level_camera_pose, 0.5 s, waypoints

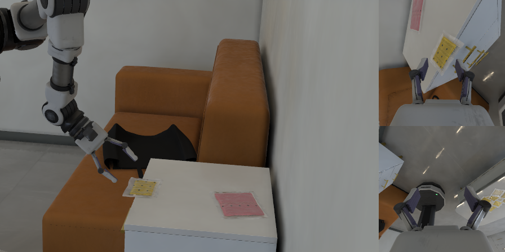R -423 451 915, 0 100 0, -76 0 -65, 96. L -135 589 1466, 76 65 -11, -64 69 -35, 62. Camera 643, 2 30 95, 100 -6 0
R394613479500600500424500435096 L466647617576565489436569465062

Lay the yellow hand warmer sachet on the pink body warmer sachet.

L466654617585551493449586504062
